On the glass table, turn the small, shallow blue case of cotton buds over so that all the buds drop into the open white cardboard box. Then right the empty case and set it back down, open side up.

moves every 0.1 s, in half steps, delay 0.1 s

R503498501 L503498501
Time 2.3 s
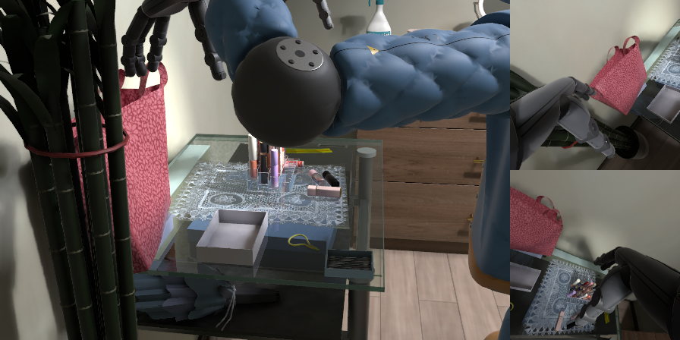C521 R522538554500600500412500548096t517487622i529606624m506607625r482607621e603510592 L476540457500600500588500452096t517513622i529394623m506393625r482393621e510530378

L512504505498500501500
L525516511495498503500
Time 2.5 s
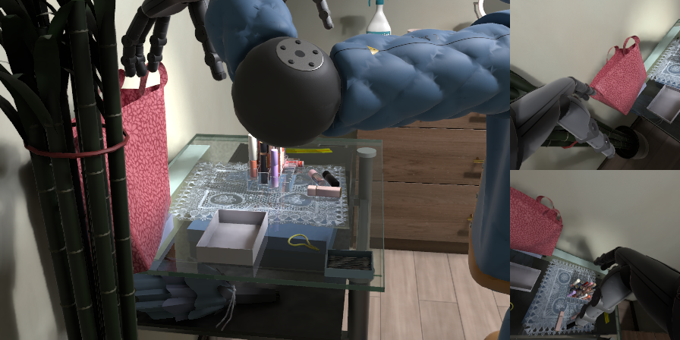C521 R522538554500600500412500548096t517487622i529606624m506607625r482607621e603510592 L476540457500600500588500452096t517513622i529394623m506393625r482393621e510530378

L543532519491494505500
L556546525487494505500
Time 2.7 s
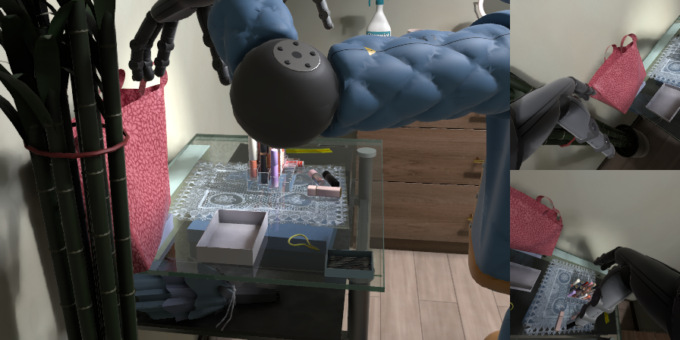C521 R522538554500600500412500548096t517487622i529606624m506607625r482607621e603510592 L479543459499600497589500453096t517513622i529394623m506393625r482393621e509530378

L566554531483492507500
L571558535483492507500e481492550
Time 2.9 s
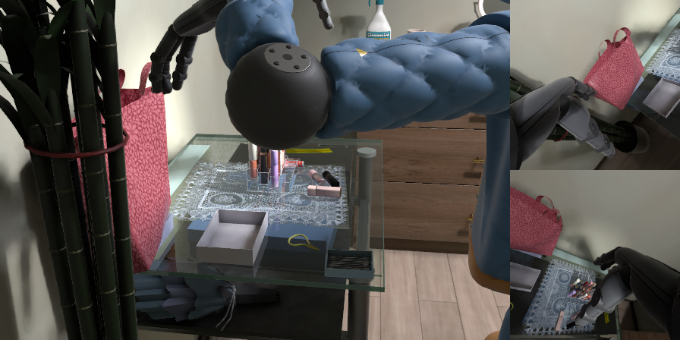C521 R522538554500600500412500548096t517487622i529606624m506607625r482607621e603510592 L486549461497600492590499456096t517513622i529394623m506393625r482393621e508531381

L571562535482492508500e481468555
L572562532481490507500e479464568
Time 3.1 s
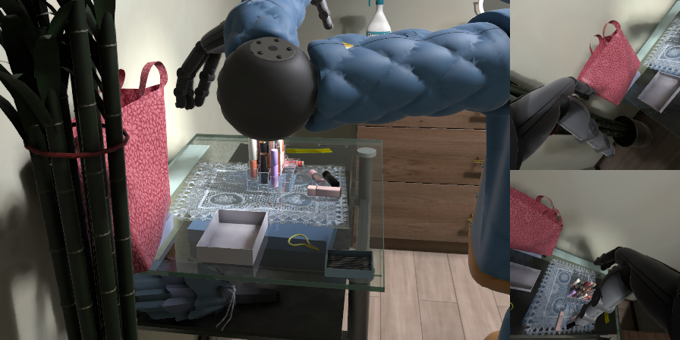C521 R522538554500600500412500548096t517487622i529606624m506607625r482607621e603510592 L493556465494599485591499459096t517513622i529394623m506393625r482393621e506531387

L572564532481490507500e480468585
L570566533480490509500e484466604
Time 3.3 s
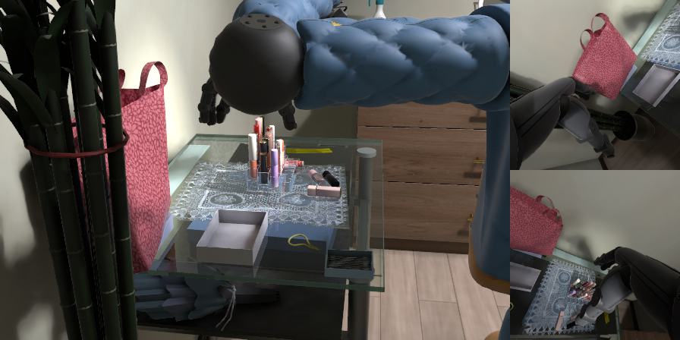C521 R522538554500600500412500548096t517487622i529606624m506607625r482607621e603510592 L501563469492597477593499463096t517513622i529394623m506393625r482393621e503527394

L570566533480490509500e491464616
L569568532479490508500e503468630
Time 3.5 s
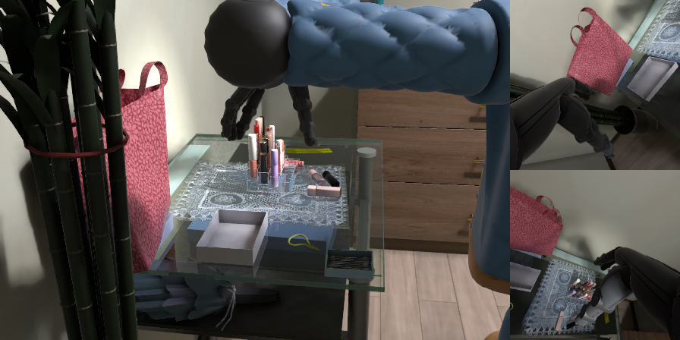C521 R522538554500600500412500548096t517487622i529606624m506607625r482607621e603510592 L507569471489595471594500465096t517513622i529394623m506393625r482393621e502523406

L566570531479490508500e518474640
L566572531477488509500e530484644
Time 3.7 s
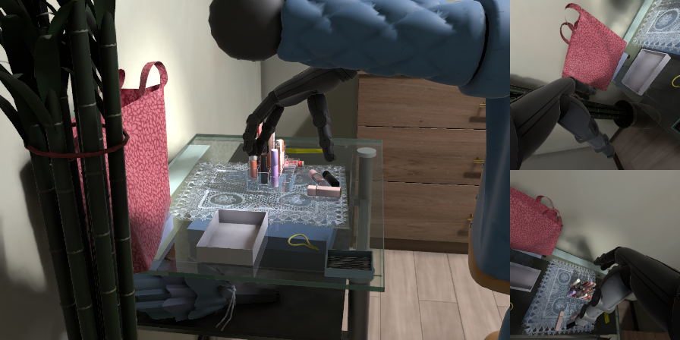C521 R522538554500600500412500548096t517487622i529606624m506607625r482607621e603510592 L516579475487591461595501470096t517513622i529394623m506393625r482393621e502519420

L564572530477488509500e547492646
L561576530477488509500e560498641
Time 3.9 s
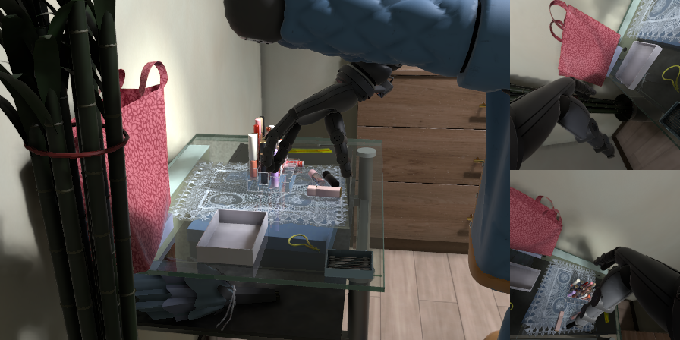C521 R522538554500600500412500548096t517487622i529606624m506607625r482607621e603510592 L523587479486587452597502474096t517513622i529394623m506393625r482393621e505517436

L557578527478488510500e556546618
L553580525476488511500
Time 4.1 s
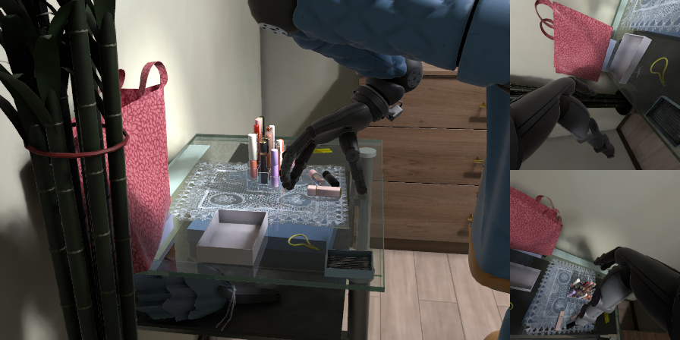C521 R523539554500600500412500548096t517487622i529606624m506607625r482607621e603510592 L529596482485581444598504479096t517513622i529394623m506393625r482393621e512517452

L546582520475490510500e559582582
L535580517477490509500e563568570
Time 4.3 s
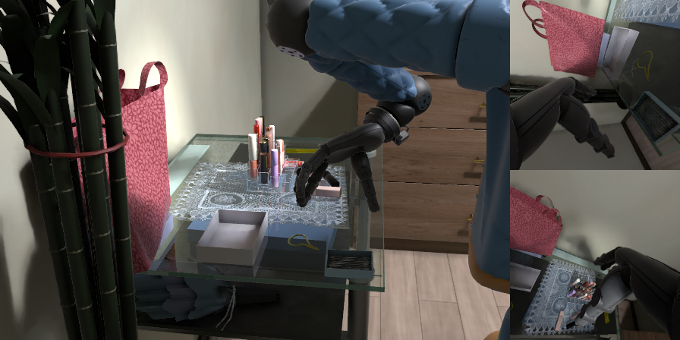C521 R522539554500600500412500548096t517487622i529606624m506607625r482607621e603510592 L535605484485574435598506483096t517513622i529394623m506393625r482393621e518526463

R502496496 L525566511482492508500e554558550
L512550505488494507500e537546527
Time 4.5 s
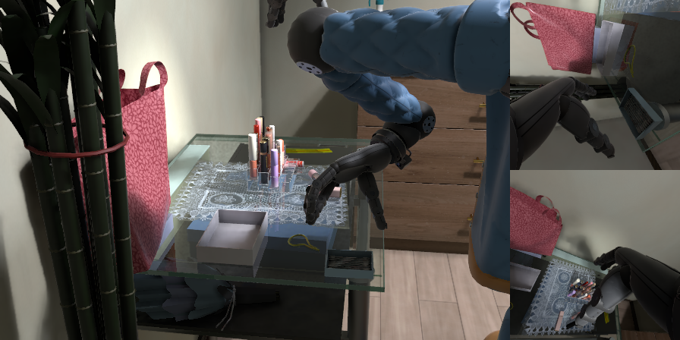C521 R523538554500600500412500548096t517487622i529606624m506607625r482607621e603510592 L538612485485569430599507486096t517513622i529394623m506393625r482393621e525534472

L504530500495496503500e519528512
L502510499
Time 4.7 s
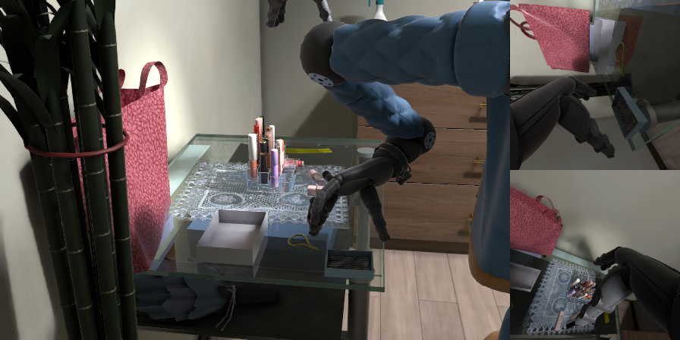C521 R523538554500600500412500548096t517487622i529606624m506607625r482607621e603510592 L539618486484565425599510488096t517513622i529394623m506393625r482393621e530540475

hold
L501496497500500500500
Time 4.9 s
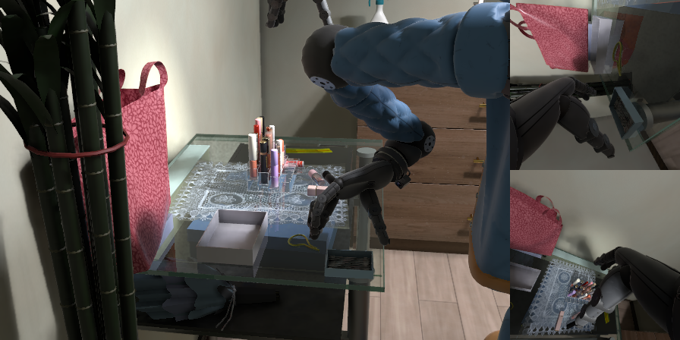C521 R523538554500600500412500548096t517487622i529606624m506607625r482607621e603510592 L539619486485564425599510488096t517513622i529394623m506393625r482393621e531541476

L501498497
hold
hold
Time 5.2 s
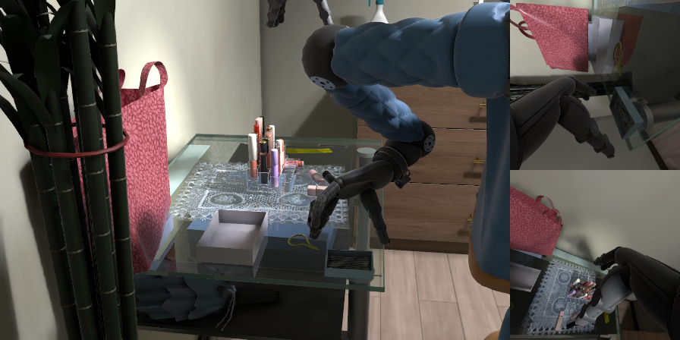C521 R523538554500600500412500548096t517487622i529606624m506607625r482607621e603510592 L539619486485564425599510489096t517513622i529394623m506393625r482393621e531541476

hold
L501496497
L501496495
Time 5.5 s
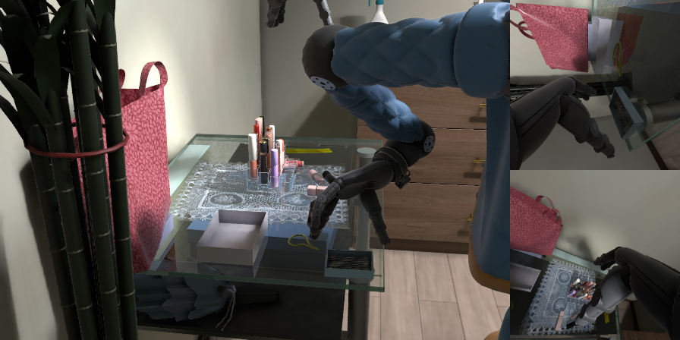C521 R523538554500600500412500548096t517487622i529606624m506607625r482607621e603510592 L539619486485564425599510488096t517513622i529394623m506393625r482393621e531541476

hold
hold
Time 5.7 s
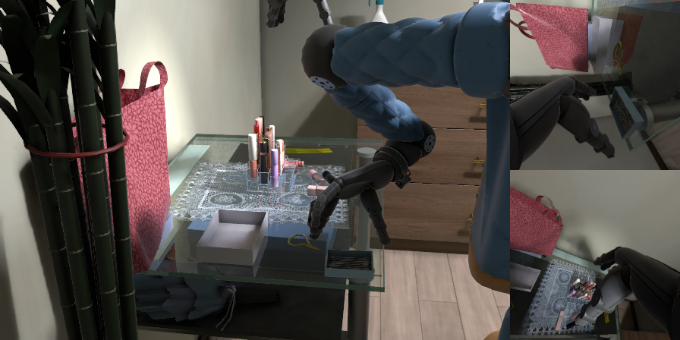C521 R523538554500600500412500548096t517487622i529606624m506607625r482607621e603510592 L539619486485564425599510488096t517513622i529394623m506393625r482393621e531541475

L501500497m500501500r500501500
L502514499t500498501i500501501r500503500
L502530499502498499500t500491503i500505502m500503501
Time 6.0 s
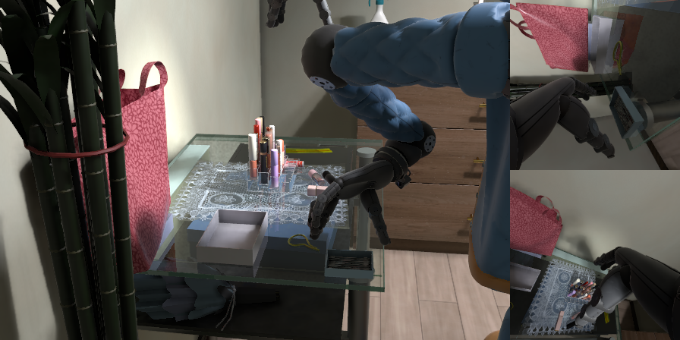C521 R523538554500600500412500548096t517487622i529606624m506607625r482607621e603510592 L539619486485564425599510488096t517513622i529394623m506393625r482393621e531541475

L502536496t500497501i500501500m500501500e503538494
L502534496i500501500m500502500e506544494
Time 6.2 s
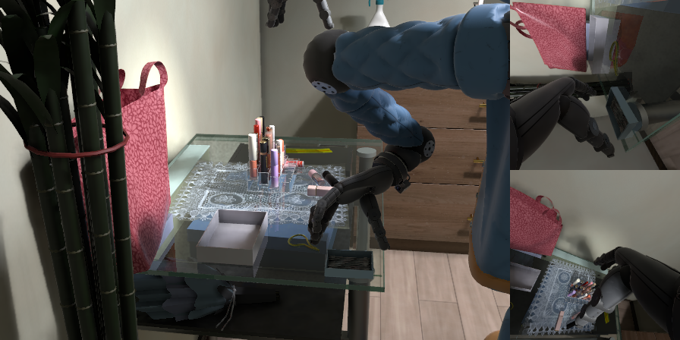C521 R523538554500600500412500548096t517487622i529606624m506607625r482607621e603510592 L539622486485564425599510489096t517512622i529395624m506394625r482395621e531543476

L501528497t500503499e504532495
L501520497e506524499
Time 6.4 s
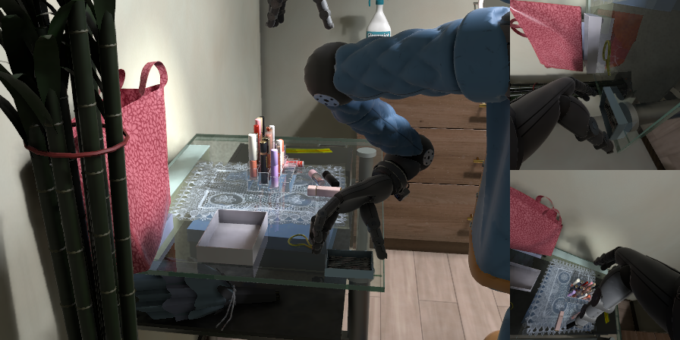C521 R523538554500600500412500548096t517487622i529606624m506607625r482607621e603510592 L540627486486564425599509489096t517508623i529397624m506395625r482396621e532548475

L501510497
hold
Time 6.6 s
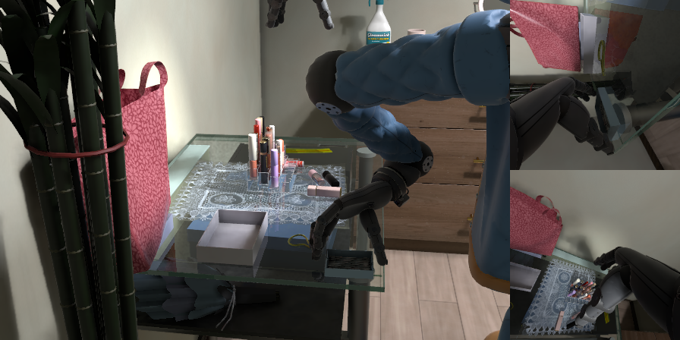C521 R523538554500600500412500548096t517487622i529606624m506607625r482607621e603510592 L540629486486564425599509489096t517510623i529397624m506396625r482396621e532551474

hold
L500502500t500494501i500505501m500502500r500503500
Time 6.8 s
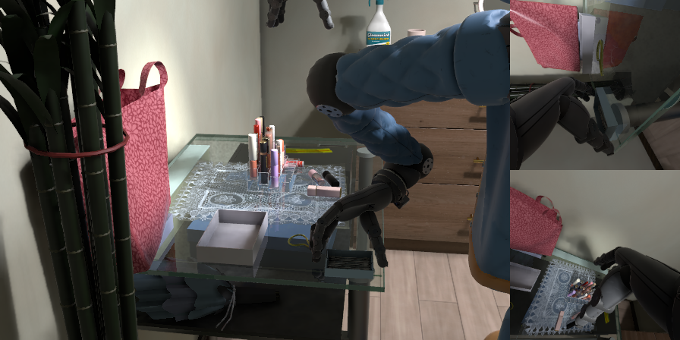C521 R523538554500600500412500548096t517487622i529606624m506607625r482607621e603510592 L540630486486564425599509489096t517510623i529397624m506396625r482396621e532551474

L500506500499502503500t500488501i499511501m500508500r501508500
L501506497t500490501i499512501m500512500r501512500
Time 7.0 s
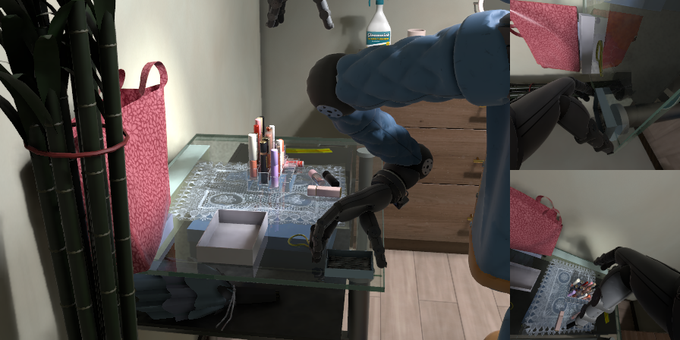C521 R523538554500600500412500548096t517487622i529606624m506607625r482607621e603510592 L540630486486564425599509489095t517509623i529398624m506396625r482397621e532551474

Lt500495500i500504500m500511500r501511500
Lt501501500i500498500m500505500r500505500
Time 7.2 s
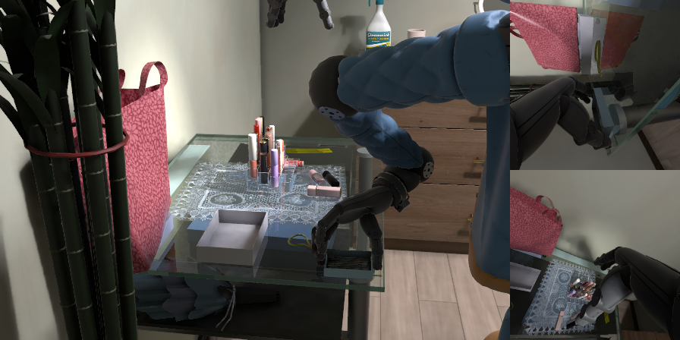C521 R523538554500600500412500548096t517487622i529606624m506607625r482607621e603510592 L539631486484564425599510489080t516502624i528406625m506403625r483404621e533552475

Lt501498500i500500499m500499500r500504500
Lt501494501i500503500m500499500
Lt501489501i500507501m500501500r500501500
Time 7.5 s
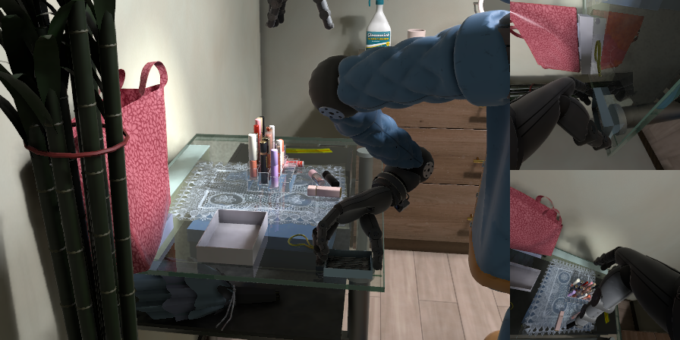C521 R523538554500600500412500548096t517487622i529606624m506607625r482607621e603510592 L539631486485564425599510489079t516502623i528406625m506407625r484410621e533552474

Lt501488501i500507501m500503500r500501500
Li499508501r500502500
